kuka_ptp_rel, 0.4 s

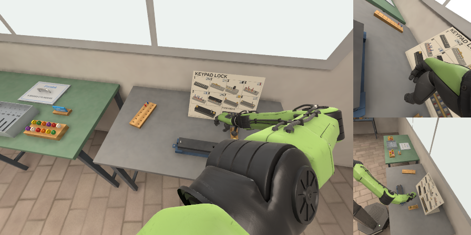R joints -45 66 74 4 69, 267 -602 68, 5 -11 -99, 98 -16 7, 38, tips 15 20 124, 23 73 125, 6 74 125, -10 40 66. Torso joints 898. Base. Head -46 52. Camera 103 -55 796, 43 -45 -78, -72 -70 0

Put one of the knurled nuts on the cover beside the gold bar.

PTP_REL {A1 -6.21, A2 -0.05, A3 -10.83, A4 20.02, A5 -3.23}
GRIP(38.3)
